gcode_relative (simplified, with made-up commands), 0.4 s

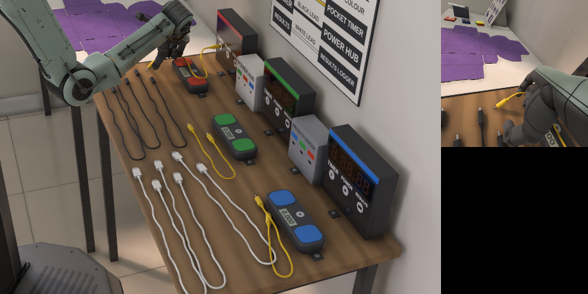R 269 520 819, -34 3 -94, 9 100 0, 39, tips 19 17 138, 20 97 141, 8 53 90, -13 49 80. Base. Camera 747 -1124 1702, -14 81 -57, 98 19 4

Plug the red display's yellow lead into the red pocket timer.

G91 G1 X-7.0 Y11.3 Z10.2 A0.3 B2.6 C13.4 S38.5
